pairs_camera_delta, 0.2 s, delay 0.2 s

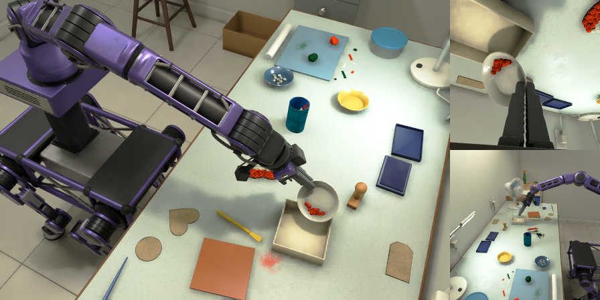R 186 73 870, 59 43 69, -11 -80 59, 2. Camera 828, 0 -64 -77

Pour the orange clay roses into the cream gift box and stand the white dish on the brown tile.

position x=-4 y=+9 z=-5 rotation rx=+13.3 ry=+10.1 rz=-3.9 grip=-2
